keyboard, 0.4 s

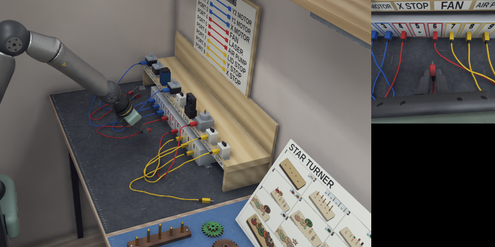R -107 956 1449, 49 82 30, 51 1 -86, 12. Camera 1025, 2 54 84, 100 -4 0

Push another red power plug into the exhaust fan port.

> d68 r52 w6 e5 x12
